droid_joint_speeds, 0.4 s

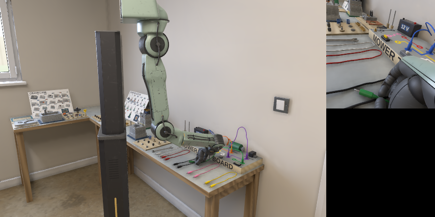R joints -10 0 77 44 -82 -62, 370 214 -12, -40 13 -91, 32 95 0, 0, tips 23 43 128, 25 66 131, 8 53 89, -13 49 80. Torso joints 799. Base. Camera -58 -1091 671, 16 96 -23, 99 -16 0

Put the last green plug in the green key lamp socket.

[0.00, -0.01, 0.04, 0.00, -0.02, 0.02, 1.00, 0.000, 0.011, 0.001, 0.004, -0.014, -0.003, 0.000, 0.000, 0.000, 0.000, 0.000, 0.000, 0.000, 0.000, 0.000, 0.000]
